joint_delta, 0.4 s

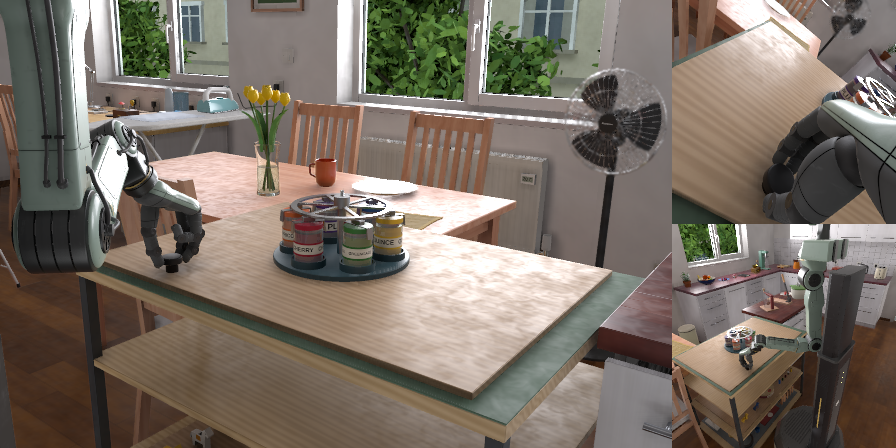R joints -50 -12 117 -28 -80 48, 388 247 44, 0 0 -100, 100 2 0, 34, tips 19 27 149, 30 80 150, 8 81 150, -13 48 80. Torso joints 772. Base. Camera -305 -811 457, 71 65 -27, 67 -74 1

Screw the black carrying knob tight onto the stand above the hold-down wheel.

R513501515511496473482t502519495i499493498m500492497r500500496 B500500500
